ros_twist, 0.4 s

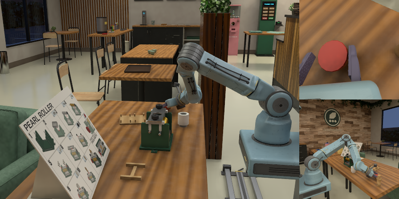R 535 -325 23, 65 -55 -52, -65 -76 -2, 72. Base. Camera 399 1388 547, 14 -95 -27, -99 -14 0

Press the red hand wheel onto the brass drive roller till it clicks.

twist: {linear: {x: 0.005, y: 0.004, z: -0.009}, angular: {x: -0.02, y: 0.00, z: 0.02}}
gripper: {position: 0.023}
cmd_vel: {linear: {x: 0.000, y: 0.000}, angular: {z: 0.000}}
